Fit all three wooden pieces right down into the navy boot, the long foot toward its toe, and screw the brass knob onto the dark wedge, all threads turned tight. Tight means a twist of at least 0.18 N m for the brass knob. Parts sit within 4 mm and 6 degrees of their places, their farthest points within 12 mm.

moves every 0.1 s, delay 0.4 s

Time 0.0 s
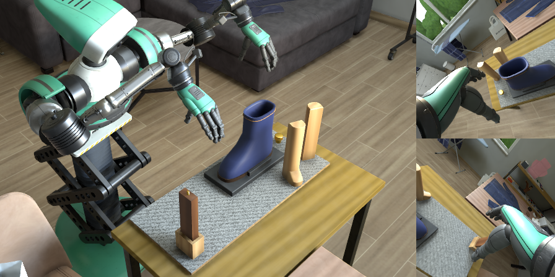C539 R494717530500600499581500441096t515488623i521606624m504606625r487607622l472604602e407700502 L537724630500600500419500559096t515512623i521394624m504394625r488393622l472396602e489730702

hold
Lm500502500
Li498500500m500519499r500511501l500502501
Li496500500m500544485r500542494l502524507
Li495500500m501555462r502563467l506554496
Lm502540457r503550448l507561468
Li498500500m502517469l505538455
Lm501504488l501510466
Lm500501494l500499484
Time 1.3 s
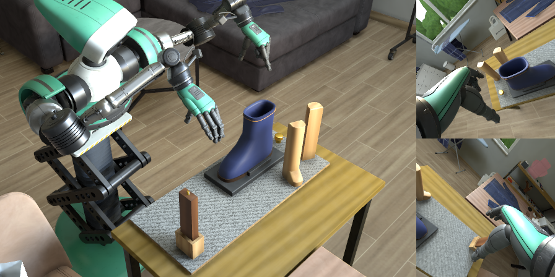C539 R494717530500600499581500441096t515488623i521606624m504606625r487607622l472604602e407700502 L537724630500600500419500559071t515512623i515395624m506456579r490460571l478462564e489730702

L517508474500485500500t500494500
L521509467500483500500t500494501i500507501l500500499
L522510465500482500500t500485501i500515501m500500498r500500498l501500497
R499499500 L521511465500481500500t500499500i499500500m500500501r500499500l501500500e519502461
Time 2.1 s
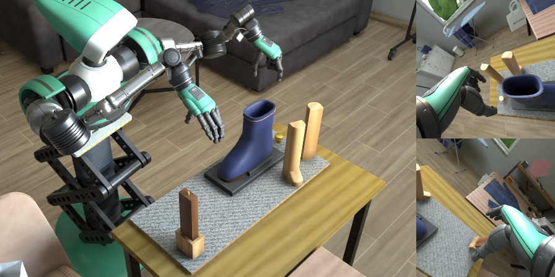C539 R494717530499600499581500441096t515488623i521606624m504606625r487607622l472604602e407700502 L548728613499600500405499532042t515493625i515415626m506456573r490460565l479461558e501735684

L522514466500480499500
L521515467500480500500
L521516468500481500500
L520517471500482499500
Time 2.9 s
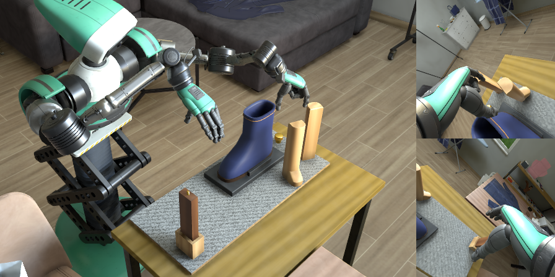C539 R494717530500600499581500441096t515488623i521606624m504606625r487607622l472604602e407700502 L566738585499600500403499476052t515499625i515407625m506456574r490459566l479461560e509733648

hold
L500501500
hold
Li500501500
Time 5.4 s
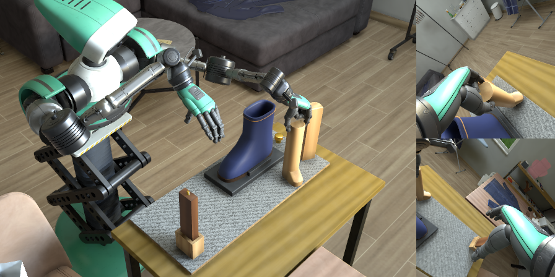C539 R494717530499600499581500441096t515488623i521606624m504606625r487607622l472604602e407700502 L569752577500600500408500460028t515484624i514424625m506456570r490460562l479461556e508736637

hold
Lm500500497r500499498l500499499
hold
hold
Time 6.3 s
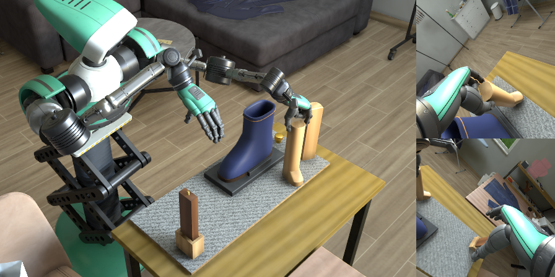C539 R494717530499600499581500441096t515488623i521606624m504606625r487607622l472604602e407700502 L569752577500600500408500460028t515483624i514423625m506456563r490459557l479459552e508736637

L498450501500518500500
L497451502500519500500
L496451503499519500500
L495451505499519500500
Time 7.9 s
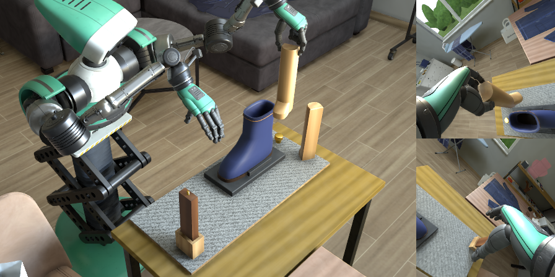C539 R494717530499600499581500441096t515488623i521606624m504606625r487607622l472604602e407701502 L556685588500600500413500548028t515483624i514423625m506455562r490457556l478458551e506704643

L493510504500505501500e499504515
L497506501
L499501500500501501500
hold
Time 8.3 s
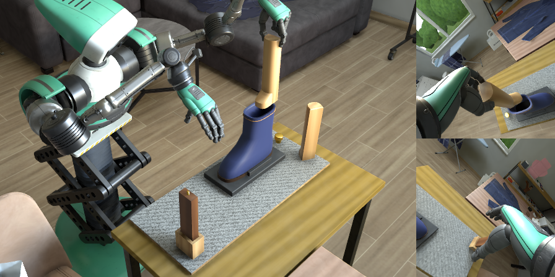C539 R494717530500600499581500441096t515488623i521606624m504606625r487607622l472604602e407700502 L545686599501600500426501568028t515483624i514423625m506455562r490457556l478458551e507706660

hold
L500501501499500501500
L500505501e499503508
L500511501499499501500e499505515
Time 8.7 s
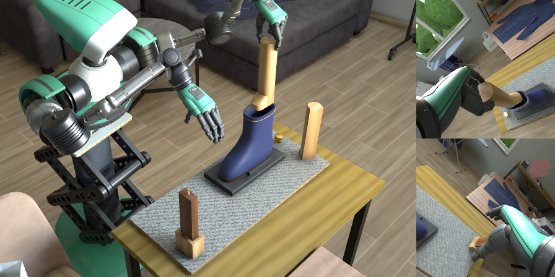C539 R494717530499600499581500441096t515488623i521606624m504606625r487607622l472604602e407700502 L543689600500600500430500571028t515483624i514423625m506455562r490457556l478458551e506708664

L500518502499499501500e498509517
L500527501e498516518
L499532499
L498536499
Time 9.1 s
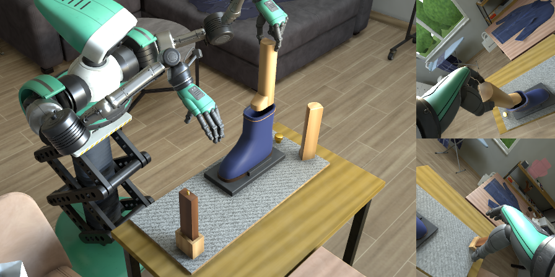C539 R494717530499600499581500441096t515488623i521606624m504606625r487607622l472604602e407700502 L543690600499600500430500572028t515483624i514423625m506455562r490457556l478458551e506709666

L497540500
L497541500
L498542499
L498543499
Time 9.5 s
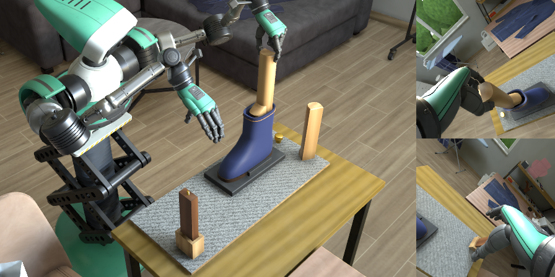C539 R494717530500600499581500441096t515488623i521606624m504606625r487607622l472604602e407700502 L544701600498600499430500571028t515483624i514423625m506455562r490457556l478458551e505714673

L498542499
L497539498
L496535497
L493526494499500501500
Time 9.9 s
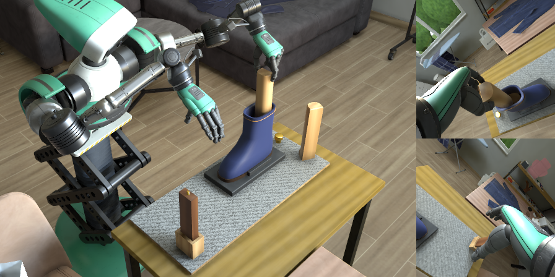C539 R494717530499600499581500441096t515488623i521606624m504606625r487607622l472604602e407700502 L543720600498600499430500571028t514483624i514423625m506455562r490457556l478458551e503722682

L490516491
L488507489499500501500
L487503488499500501500
L489502490
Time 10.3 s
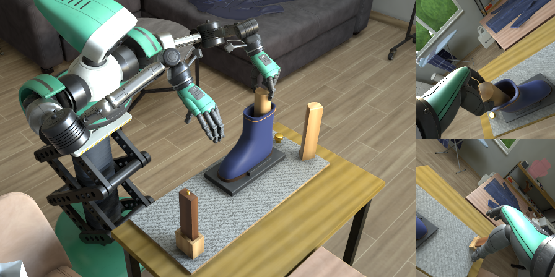C539 R494717530499600499581500441096t515488623i521606624m504606625r487607622l472604602e407700502 L542737599498600498430500571028t514483624i514423625m506455562r490457556l478458551e499727689

L491503493
L495503496
L497502498
hold
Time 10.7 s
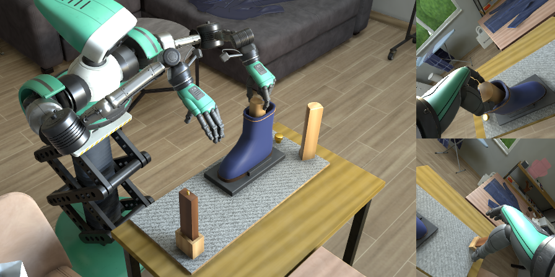C539 R494717530499600499581500441096t515488623i521606624m504606625r487607622l472604602e407700502 L537742595497600497430500571028t514483624i514423625m506455562r490457556l478458551e499728689

hold
L500501500501500500500
hold
hold
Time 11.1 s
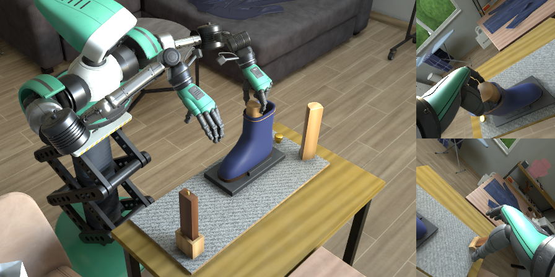C539 R494717530500600499581500441096t515488623i521606624m504606625r487607622l472604602e407700502 L535743592497600497429500571028t514482624i514423625m506455562r490457556l478458551e499729688

Lt503468491i506538488
Lt501489498i502514498
L498500499t500501500i498499500
L497499499t502501500
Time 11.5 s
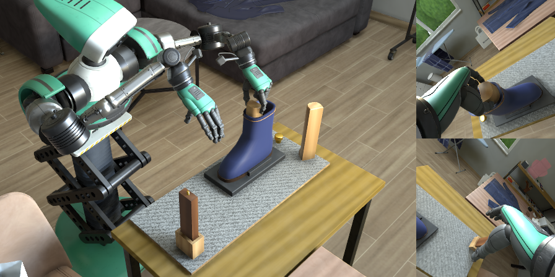C539 R494717530500600499581500441096t515488623i521606624m504606625r487607622l472604602e407700502 L535743592497600497429500571028t513482624i514422625m506455562r490457556l478458551e500729688

Lt502501500i497498500
L500497500t502501500i498498500
L500492500t502506500i499495500m500501502r500501501l500501501
L500485500t502513500i500489500m500501506r500500503l501502503
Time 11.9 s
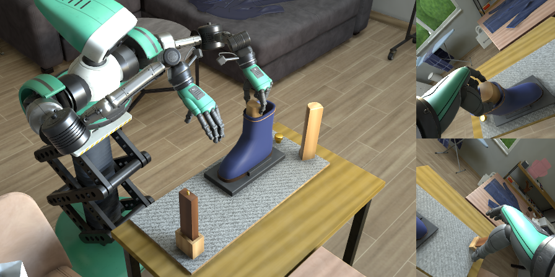C539 R494717530499600499581500441096t515488623i521606624m504606625r487607622l472604602e407700502 L535743593497600497429500571030t511484624i517422626m506455562r490457556l478458551e500729688

L500477500500498500500t502515500i501486500m500502507r500501504l501502505
L502471500500496500500t501510500i501490500m500501507r500502507
L509474501500492500500i501497499m500500506
L517482503501487500500t500500501i500502500r500500503l500500502
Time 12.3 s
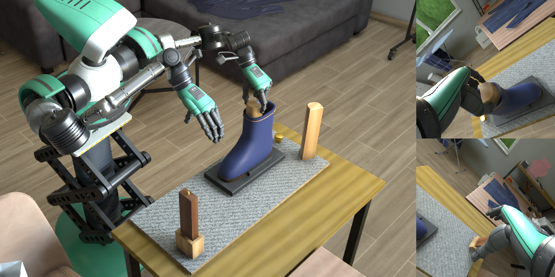C539 R494717530500600499581500441096t515488623i521606624m504606625r487607622l472604602e407700502 L535742592497600497429500571035t513487624i514418626m506455563r490457556l478459551e500729687

L525492505501484500500i500502500r500500502
L530499506501482500500t500499500r500500502l500500502
L533504506501482499500
L533506505502482499500r500501501l500500502
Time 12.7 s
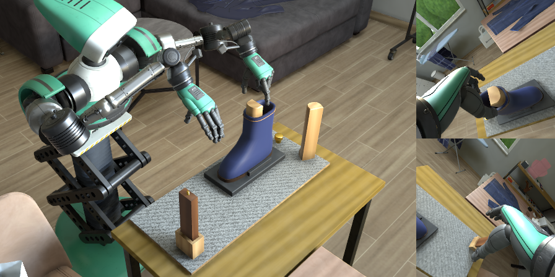C539 R494717530500600499581500441096t515488623i521606624m504606625r487607622l472604602e407700502 L537732593497600497425500566054t515501624i515405625m506457572r490459563l479461556e502727682

L533507506502481499500
L532508506501481499500e504497489
L532508506501482499500
L533508507501482499500
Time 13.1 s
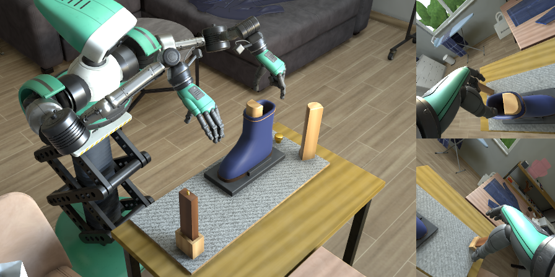C539 R494717530500600499581500441096t515488623i521606624m504606625r487607622l472604602e407700502 L549730595498600498411499545052t515499624i515407625m506457574r490459565l478461558e505726677

L533509506501481499500
L532509506501481499500
L532508506501482499500
L532509506501482499500
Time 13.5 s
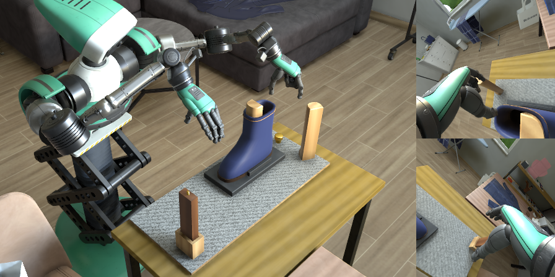C539 R494717530500600499581500441096t515488623i521606624m504606625r487607622l472604602e407700502 L563733597498600499402499519053t515500624i515407625m506457574r490460566l478461559e507725672

L529511505500483499500
L524512504500485499500
L515511503501489499500
L507509502501493499500
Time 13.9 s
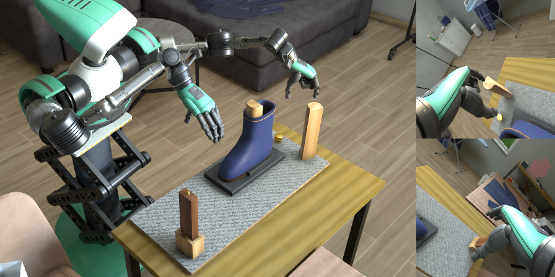C539 R494717530500600499581500441096t515488623i521606624m504606625r487607622l472604602e407700502 L577737600499600500400499492053t515500624i515407625m506457574r490460566l478461559e509724663

L502505501500496499500
hold
hold
L500502499t500496500i500502500
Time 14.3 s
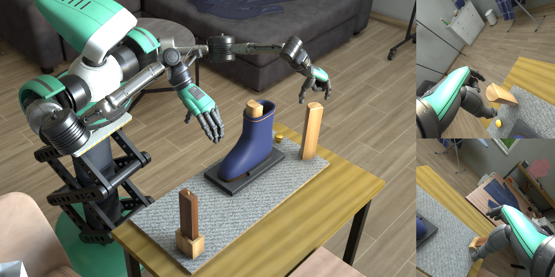C539 R494717530499600499581500441096t515488623i521606624m504606625r487607622l472604602e407700502 L587742601499600500404499470053t515500624i515407625m506457574r490460566l478461559e510724655

L500507498500501499500t500494500i500505500
L500512498t500494500
L500516499t500494500i500505500
L500515499500501500500t500495500i500505500
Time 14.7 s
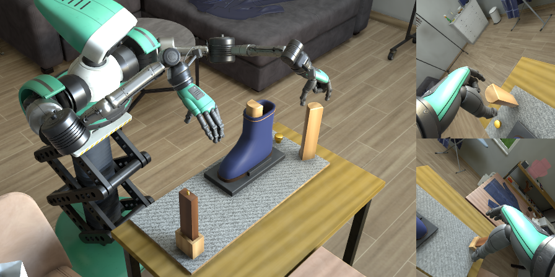C539 R494717530500600499581500441096t515488623i521606624m504606625r487607622l472604602e407700502 L588743602500600500406500467053t515500624i515407625m506457574r490460566l478461559e510724654

L499513500t500495500i500505500e500503505
L499507500t500495500i500505500
Lt500496500i500505500
Lt500497500i500505500
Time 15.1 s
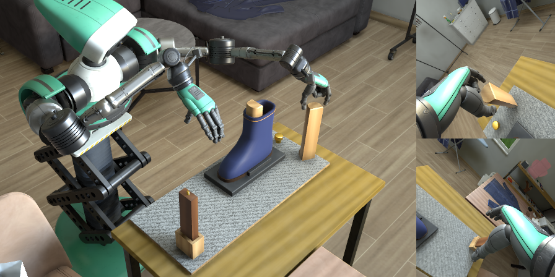C539 R494717530500600499581500441096t515488623i521606624m504606625r487607622l472604602e407700502 L588748601501600500405501468043t515493624i515412625m506457574r490460566l478461559e510727655

Lt500497500i500505500
Lt500497500i500505500
Lt501500500i500501500
Lt502484498i502516497m500500499r500500499l501500499
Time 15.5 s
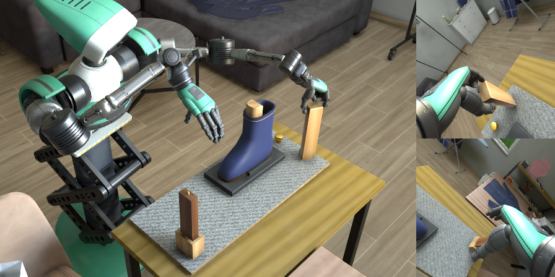C539 R494717530500600499581500441096t515488623i521606624m504606625r487607622l472604602e407700502 L588752601501600500405501469034t515487624i515418625m506457574r490460566l478461559e510728656

Lt503467492i504532491m500500497r500500497l501500497
Lt504456485i506543484
Lm500500497r500500497l501500497
Lt504455484i506544483m500500497r500500497l501500498
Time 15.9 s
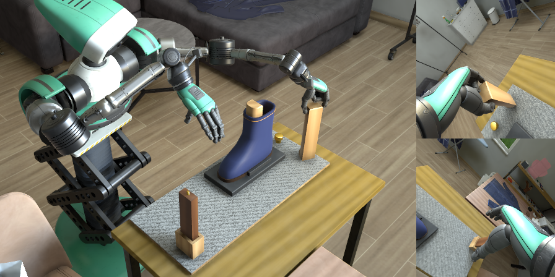C539 R494717530500600499581500441096t515488623i521606624m504606625r487607622l472604602e407700502 L588752601500600500405500469032t515486624i515421626m506457574r490460566l478461559e510728656

Lm500500497l500500498
L500498500i507544482m500500497r500500497l500500498
L500493500
L500485500m500500497r500499497l500499498
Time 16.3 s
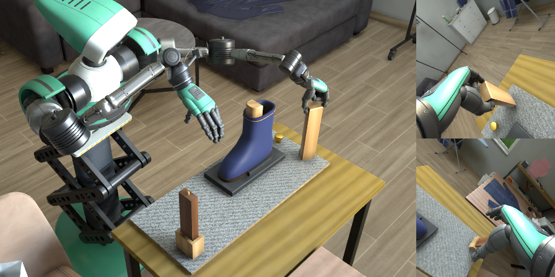C539 R494717530499600499581500441096t515488623i521606624m504606625r487607622l472604602e407700502 L588752601500600500405500469028t515483624i514423625m506457570r490460562l479461556e510728656

L499471500500504499500
L499459500500509500500
L499449500500513500500m500499498r499499499l500499499
L498446500500516500500
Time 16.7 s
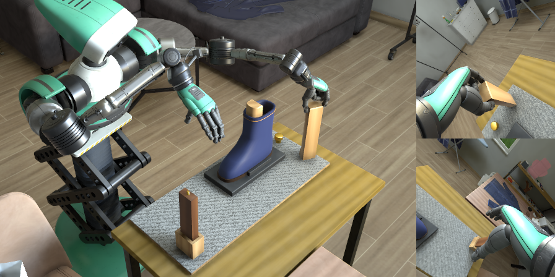C539 R494717530499600499581500441096t515488623i521606624m504606625r487607622l472604602e407700502 L588750601500600500405500469028t515483624i515423625m506457567r490460559l479461554e510727656

L496445500500518500500
L494445500500519500500m500499499r500499499l500499499e496474495
L490446499500518499500e496471495
L487447499500518499500
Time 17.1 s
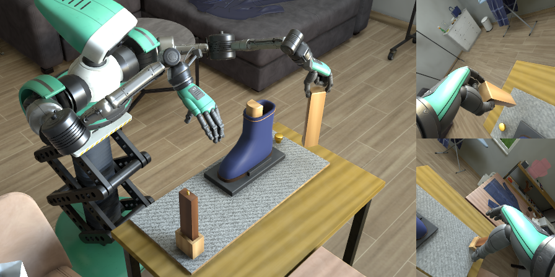C539 R494717530499600499581500441096t515488623i521606624m504606625r487607622l472604602e407700502 L588733601500600500402500483028t515483624i515423625m506456564r490459557l478459552e510721654

L482448499500518500500
L477451499499518500500
L469455498499519500500
L464460498500519500500
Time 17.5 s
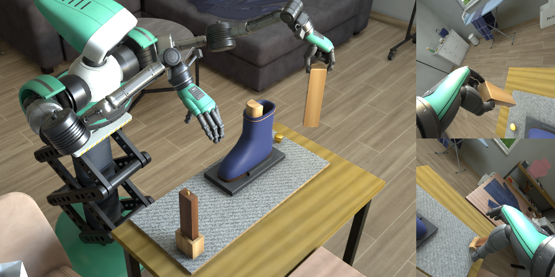C539 R494717530499600499581500441096t515488623i521606624m504606625r487607622l472604602e407700502 L585710600500600501401500510029t515483624i515423625m506455563r490458556l478458551e508710652

L458466497500518500500
L454472497500518500500
L453479497500517501500
L454486497500516501500e499501513
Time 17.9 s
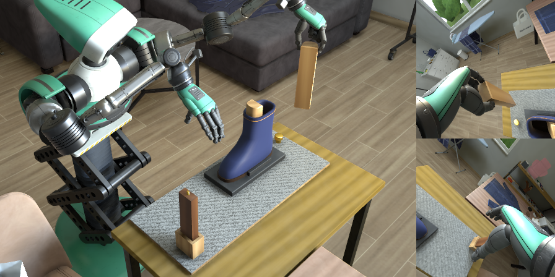C539 R494717530499600499581500441096t515488623i521606624m504606625r487607622l472604602e407700502 L574690600500600500407500537029t515483624i515423625m506455563r490458556l478458551e505701650

L461493498500514501500e499502515
L469498499500511501500e499502515
L480502499500507501500e499501512
L488504499500504501500e500502508
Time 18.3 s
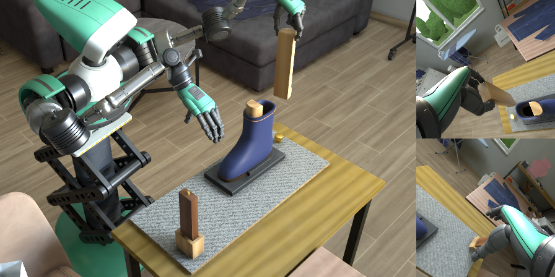C539 R494717530499600499581500441096t515488623i521606624m504606625r487607622l472604602e407700502 L554680599501600500420501560029t515483624i515423625m506455563r490458556l478458551e505699654

Le500503505
hold
L500500500
hold
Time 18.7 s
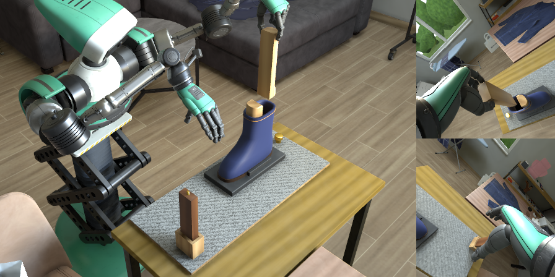C539 R494717530500600499581500441096t515488623i521606624m504606625r487607622l472604602e407700502 L543680598501600501429500571029t515483624i515423625m506455563r490458556l478458551e504699660

hold
Lt503456483r500499499
L499500501
L499502501500501501500
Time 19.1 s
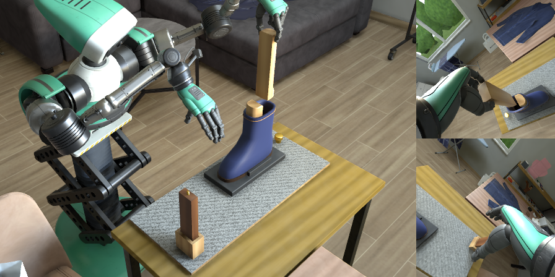C539 R494717530499600499581500441096t515488623i521606624m504606625r487607622l472604602e407700502 L542680598500600501430500571029t515483624i515423625m506455563r490458556l478458551e504700661

L498507501500502501500e499501509
L498515502500502501500e500506514
L498521502e501512516
L499526501500501501500
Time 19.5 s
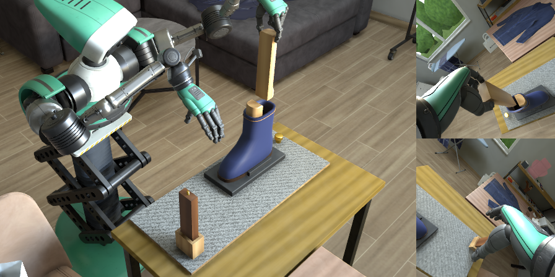C539 R494717530499600499581500441096t515488623i521606624m504606625r487607622l472604602e407700502 L542681598500600500430500571028t514482624i515423625m506455563r490457556l478458551e504700661

L500531501
L500534502499500501500
L501537502
L502539503499500501500
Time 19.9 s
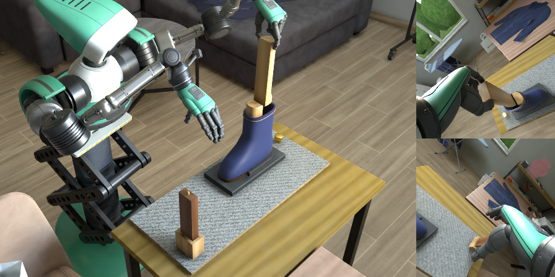C539 R494717530500600499581500441096t515488623i521606624m504606625r487607622l472604602e407701502 L542688599499600501431499573028t513482624i515422625m506455563r490457556l478458551e504703666

L502541503
L501541503
L501540503
L501539503499500501500
